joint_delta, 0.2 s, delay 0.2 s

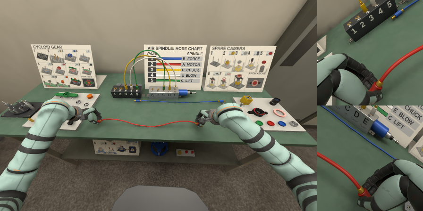R joints 31 47 -25 125 71 -105 92, 456 -185 43, -8 21 -97, 99 -5 -10, 11, tips 12 26 105, 18 49 105, 3 49 105. L joints 13 46 8 118 81 -103 60, 449 344 43, -8 -21 -97, -99 -6 10, 11, tips 13 -27 104, 17 -50 105, 4 -50 105. Torso joints 241. Base. Camera 144 4 515, 67 4 -74, 5 -100 -1

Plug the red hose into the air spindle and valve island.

R483441543479441603523489t501516495i499490496m500494498 L509455570443538568488489t501488496i500508497m500504498 B500500500
